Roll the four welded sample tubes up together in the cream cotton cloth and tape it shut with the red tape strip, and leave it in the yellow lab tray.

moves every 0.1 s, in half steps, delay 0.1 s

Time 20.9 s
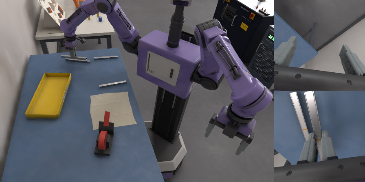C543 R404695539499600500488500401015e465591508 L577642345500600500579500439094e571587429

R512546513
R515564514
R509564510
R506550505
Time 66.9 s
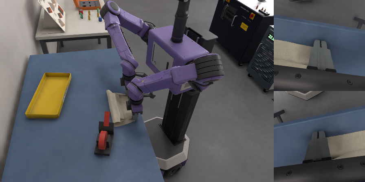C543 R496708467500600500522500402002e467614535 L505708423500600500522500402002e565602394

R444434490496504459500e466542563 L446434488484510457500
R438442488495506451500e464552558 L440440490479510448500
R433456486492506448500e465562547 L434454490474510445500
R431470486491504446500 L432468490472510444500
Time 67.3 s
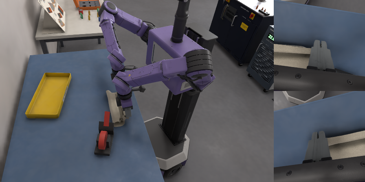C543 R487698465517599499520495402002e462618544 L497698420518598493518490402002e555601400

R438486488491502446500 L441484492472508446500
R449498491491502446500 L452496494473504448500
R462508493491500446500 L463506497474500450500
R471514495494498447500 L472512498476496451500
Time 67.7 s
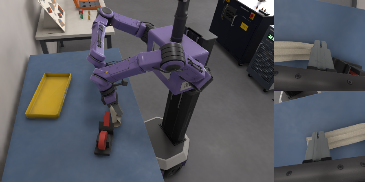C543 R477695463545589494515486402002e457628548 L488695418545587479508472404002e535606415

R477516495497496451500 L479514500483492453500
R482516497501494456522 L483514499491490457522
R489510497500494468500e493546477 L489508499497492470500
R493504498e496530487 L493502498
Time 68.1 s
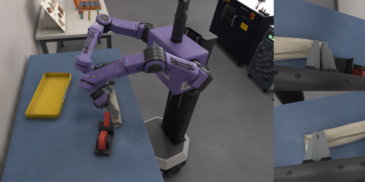C543 R473697463567574494512481403006e455638546 L484696418567569473503461408022e521618427

Re498514492 L497496499
R498498501501500497500 L498496501
R491496497 L489496499
R482496495 L482496497
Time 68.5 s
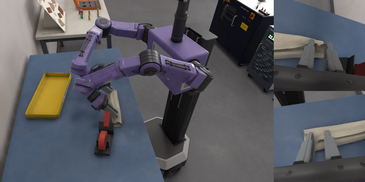C543 R472697462573568495512480403024e454641544 L483696418572564475502461408024e518623429

R482496495 L482496495
hold
hold
hold
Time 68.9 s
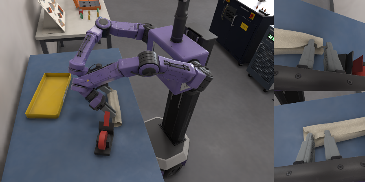C543 R470697462573568495512480403024e454641543 L480696417572564475502461408024e517625430

L500500500
hold
R500496500 L498496501
R500478500 L495478504
R499460509499498504500 L492454507501502502500
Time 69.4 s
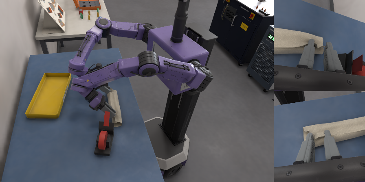C543 R469696462573568495512480403024e455641542 L480696417572564475502461408024e517625430

R484454549500494521500e504460547 L490428514499510517500e528442502
R466460597502486539500e509446587 L490410516498520532503e553406489
R450474640502480558500e516444625 L489400512498530553500
R441488664500476571500e526454649 L488398502498540568505
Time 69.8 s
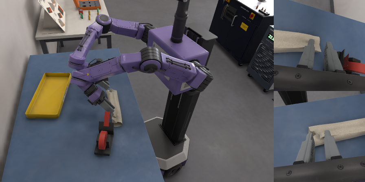C543 R467691467567574497516482403024e455636548 L479687418567569472501461408024e520619430

R435498672499474576500e537472662 L485414480502546579500
R434502668496474579500e549492667 L481432460505550582500
R438504643494474580500e555508653 L478460450507546575500
R447502609493474576500e553518628 L478482450508540565500
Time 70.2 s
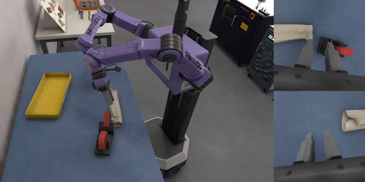C543 R458689492535594502533489406024e459631572 L477674416530587461496460408029e538600421

R465500568495480556500e537522585 L483496466505526542500
R480500536e523510545 L488500481503514524500
Re508508518 L494502494501506510500
hold
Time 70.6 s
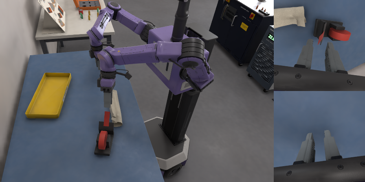C543 R451690506502600500546499411024e466633588 L474671410498592461491461408029e552596408

R499502503501500502500
R500500500
hold
L501502497
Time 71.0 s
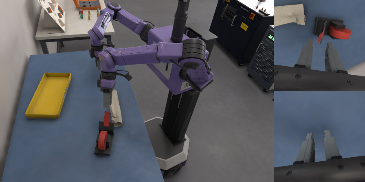C543 R451690507500600500546500411024e466634589 L474672410496592461491461408029e553596408

L499516490500498500500
L499534484
L497546478
L497550478500498500500
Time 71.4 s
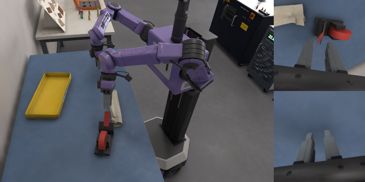C543 R451690507500600500546500411024e466634589 L474673409496592461492461408029e552597407

L498544482
L500534485
hold
L501510496
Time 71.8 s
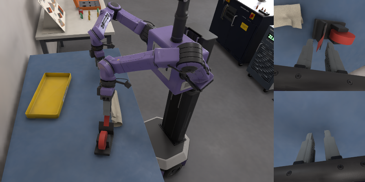C543 R450690506500600500546500411024e466634589 L473681406497592461493461408029e550599406

hold
L500502500500500500495
hold
L500502500
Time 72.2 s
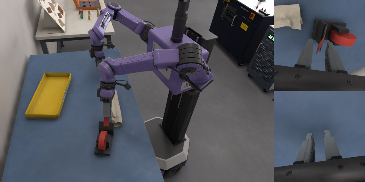C543 R451690506500600500546500411024e466634589 L474682405497592461493461408027e550599405

hold
L499500498500500500476
hold
hold
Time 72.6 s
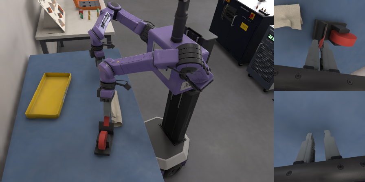C543 R450690507500600500546500411024e466634589 L473682405497592461493461408001e550599405

hold
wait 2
L500496494
L500490487
L500478479
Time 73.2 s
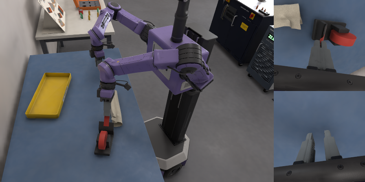C543 R450690507500600500546500411024e466634589 L473682405497592461493461408001e550600405

L498468475e515500489
L499450477e518496492
L499434492e521490500
L505432528e514478519
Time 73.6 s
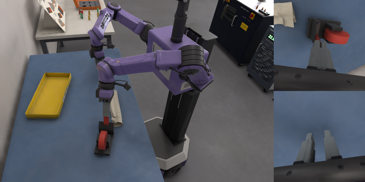C543 R450690506500600500546500411024e466634589 L473677401497592462493461408001e552600404

L503440564502504499500e507476529
L491454583511522496500
L477466587525542494500
L463478589538564488500
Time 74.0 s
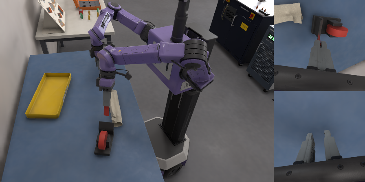C543 R451690507500600500546500411024e466634589 L473668410495593464488463408001e554596407

L459488589549580482500
L458500591551588475500e445564465
L459510590552592471500e426574477
L465526587547594464500e410580499
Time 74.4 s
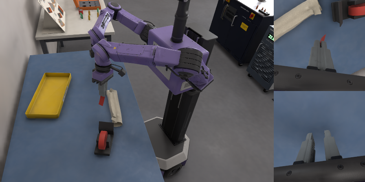C543 R451690506500600500546500411024e466634589 L467666424496599489448489415001e549602403

L472544576542594460500e398584522
L483562558535594453500e394590538
L492576540531590452500
L499586523521574460500
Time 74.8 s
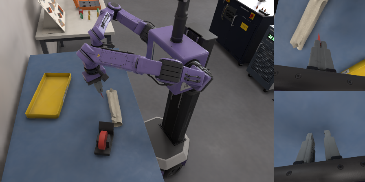C543 R450690507500600500546500411024e466634589 L462672435518598508415520451001e535614404

L502588512514552472500
L504578505507530483500
L503560501
L503538501
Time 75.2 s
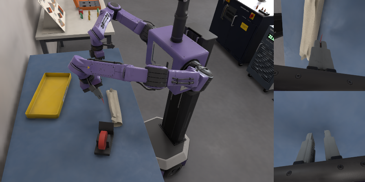C543 R450690507500600500546500411024e466634589 L462685437536593509410537479001e524626410

hold
hold
hold
hold
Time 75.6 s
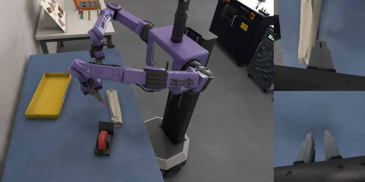C543 R450690507500600500546500411024e466634589 L462689437537593508410538480001e523628410

hold
L508518499
L515532501
L522538503
L524530503
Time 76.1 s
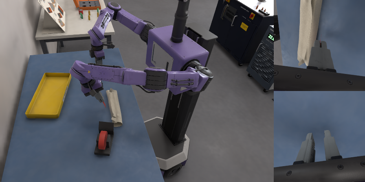C543 R450690507500600500546500411024e466634589 L464692437537593508410538480001e523629409

L527518504e515502474
L527508506e517498476
L527500506
L525496507
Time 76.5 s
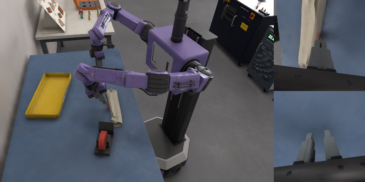C543 R450690506500600500546500411024e466634589 L468695438536593508409537480001e525629405

L518496505500500500500
L511498503
hold
hold
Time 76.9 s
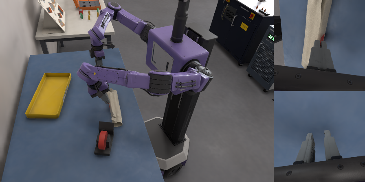C543 R451690507500600500546500411024e466634589 L470694439536593508409537480001e527628403

hold
L511498501496500514500
L520498504495500529500
L529502505492500540500
L534506508492500542500
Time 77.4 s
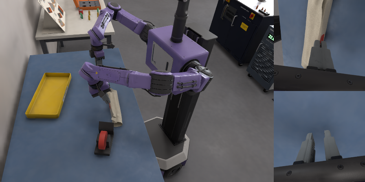C543 R450690507500600500546500411024e466634589 L471694439532595507408532479001e529626401

L534512508492500540500e559486448
L530516509493500536500
L527522506495500529500
L523524505497500522500
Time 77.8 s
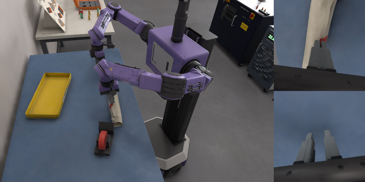C543 R451690506500600500546500411024e466634589 L476696440510599502403510478001e539623393

L518524505
L511520503498502507519
L507514502
L504506501499500503522
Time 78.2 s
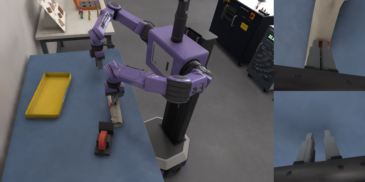C543 R451690506500600500546500411024e466634589 L480699441501600500403501478020e542623390

L509502501
L513498502500500500513
L518496505
L520492504
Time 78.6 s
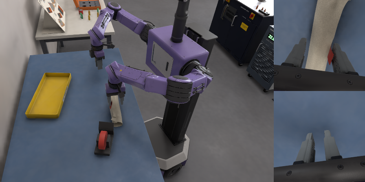C543 R450690507500600500546500411024e466634589 L481700441500600500402500478056e543623389

L518480505
L511466503
L496456499e509486501
L484454497e504488505
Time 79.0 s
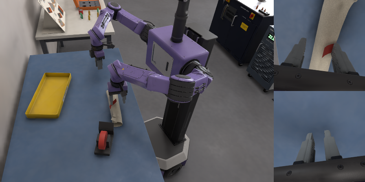C543 R450690506500600500546500411024e466634589 L483698442500600500402500478056e545621389

L484466497
L489480497
hold
hold
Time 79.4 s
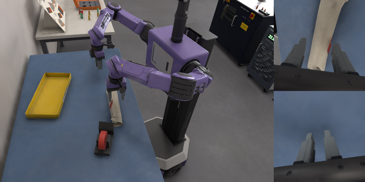C543 R450690507500600500546500411024e466634589 L481692441500600500402500478056e545620390

hold
hold
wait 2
L500490500
L500484500
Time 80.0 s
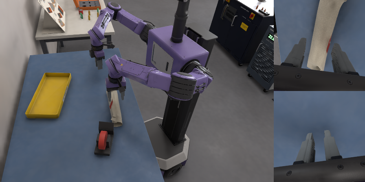C543 R450690506500600500546500411024e466634589 L481692441500600500402500478056e545620390

L500482500
hold
hold
hold
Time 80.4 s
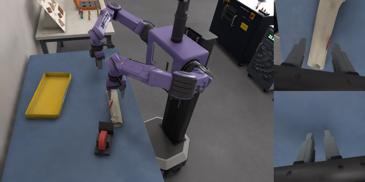C543 R451690507500600500546500411024e466634589 L481689441500600500402500478056e546619390

hold
B501500501
B509500511
B523501528
R496502495 B534501544
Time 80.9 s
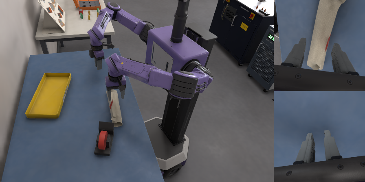C543 R449689504500600500548500412024e465634588 L481689439500600499403500476056e546619389

L493506490 B536502546
B527501534
B513500516
R510494512
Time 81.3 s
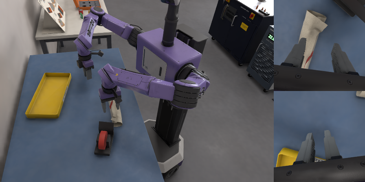C543 R437691481501600501557500418024e443634566 L476690420501600501406501465056e548619380

L511492515
hold
hold
hold
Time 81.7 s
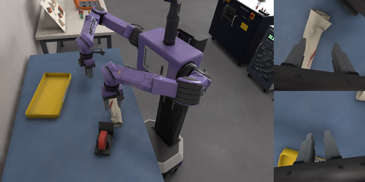C543 R439690484500600500557500418024e444634567 L478689423500600500406500466056e548619380

hold
hold
hold
hold
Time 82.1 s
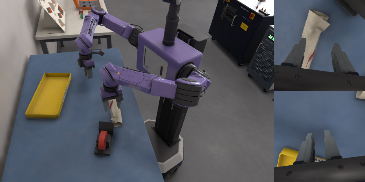C543 R439690484500600500557500418024e444634567 L477689423500600500406500466056e548619380

R499500498
hold
hold
hold
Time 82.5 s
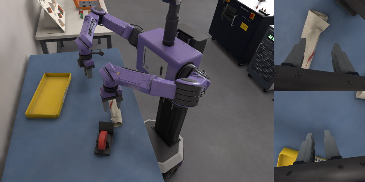C543 R438690484500600500557500418024e444634567 L477689423500600500406500466056e548619380

R517500482500478500500 L501478497500490500500
R535500459500454500497 L505458488500476500500
R562500430500436500500 L513440462500450500500
R580500409500428500492e474480405 L527438433500426500500e562462497
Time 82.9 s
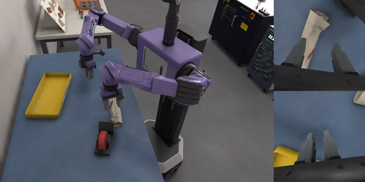C543 R441690480500600500567500426021e443633565 L477686422500600500408500460056e549617381

R595500395500426500500e474482386 L537452406500408500500e578470488
R600502386500424500495e478486373 L545470389500400500500e583482484
R604502385500424500500e487490366 L546486381500396500500e582490482
R604502385497424499494e494496363 L547494378500396500500e579494483
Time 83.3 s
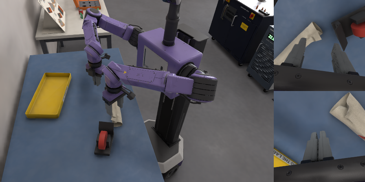C543 R455690465499600501590501457006e439630549 L483679408500600500437500422056e559612380

R604502385497424499500e504502360 L547496378500396500500e575498487
R602504390497424499500e512510364 L549498377500396500500e570500490
R584512406497428499500e514520384 L549502377499396498500e563502493
R564516429497434499500e512526412 L547510378499396498500e556504493
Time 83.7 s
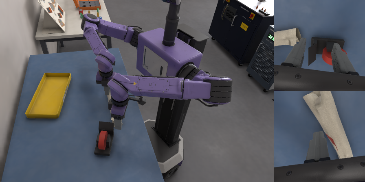C543 R471690448500600501600500497000e439629528 L490678389499600500488500401056e571612377

R539514456497454499500e506524446 L544530387499396498500e544508492
L538550402499400498500e533512492
L528562430499420498500e518514490
R501502497500496500500 L518560457498444501500
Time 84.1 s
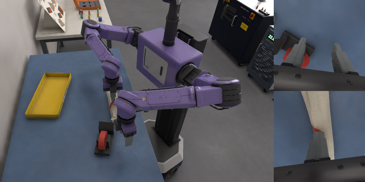C543 R477692441500600500598500521000e441632517 L497683372500600501541501409056e579613376

L509544481
hold
hold
hold
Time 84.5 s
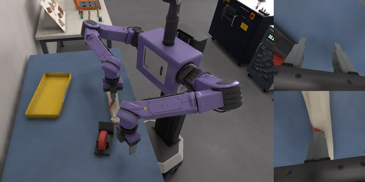C543 R477692440500600500598500522000e441633516 L499690368500600500557500418056e580615375

hold
hold
R501514496
R499530490
R501542491
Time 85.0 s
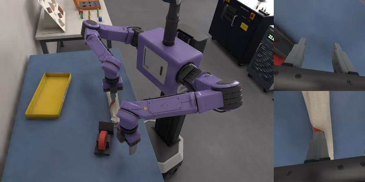C543 R477693440500600500598500522000e441633516 L499690368500600500557500418056e580615375

R502544493
R504538499
R504530501e497520497
R505516503
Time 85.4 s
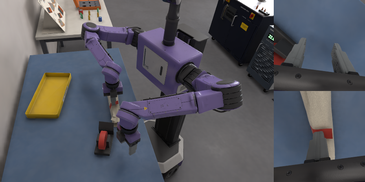C543 R477699439500600500598500522000e441636514 L499690368500600500557500418056e580615375

R503504501498500501519
R500496500
R498494501500500500526
R497496499500500500500
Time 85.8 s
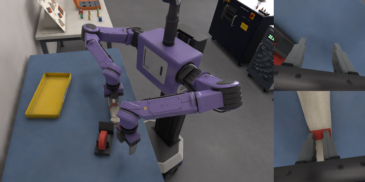C543 R478701439500600500598500522019e440637514 L499690368500600500557500418056e580615375

R497500499500500500503
hold
R500502500500500500508
R503504501
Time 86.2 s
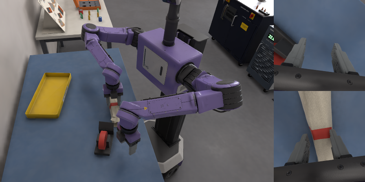C543 R478701439500600500598500522053e440637514 L499690368500600500557500418056e580615375

R507508502500500500507
R509514503
R509518501
R507526502
